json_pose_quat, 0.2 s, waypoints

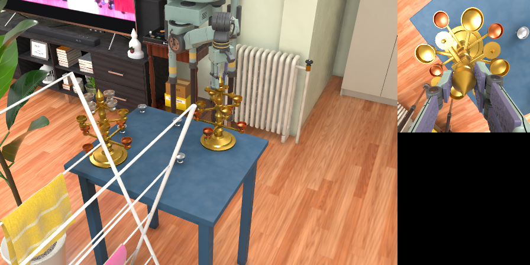R 657 422 292, 0 0 -100, 83 -55 0, 30. Base. Camera 2013 1039 1044, -73 -39 -56, -47 88 0
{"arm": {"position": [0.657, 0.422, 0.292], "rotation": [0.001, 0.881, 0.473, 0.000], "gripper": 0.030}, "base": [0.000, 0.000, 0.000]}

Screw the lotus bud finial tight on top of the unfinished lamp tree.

{"arm": {"position": [0.658, 0.422, 0.291], "rotation": [0.001, 0.974, 0.224, -0.005], "gripper": 0.000}}
